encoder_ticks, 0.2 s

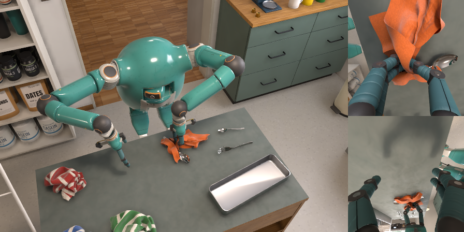R joints 94 90 -52 114 112 -85 -129, 454 -250 943, -1 26 -97, -100 3 2, 110, tips 0 -64 146, 12 63 147, -12 62 147. L joints 140 45 -104 107 -67 66 82, 435 13 891, -1 0 -100, 100 0 -1, 0, tips 0 12 145, 12 -4 146, -12 -5 147. Torso joints 386. Base. Camera 1274 -280 2101, -62 20 -76, 32 95 -1
3112,3067,1451,3343,3319,1078,584,110,0,-64,146,12,63,147,-12,62,147,3639,2560,862,3269,1287,2802,2982,0,0,12,145,12,-4,146,-12,-5,147,386,0,0,2048

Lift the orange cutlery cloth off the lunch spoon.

3112,3067,1451,3343,3319,1078,584,111,0,-65,146,12,63,147,-12,62,147,3643,2558,868,3260,1295,2810,2976,0,0,-21,123,12,21,131,-12,23,130,386,0,0,2048
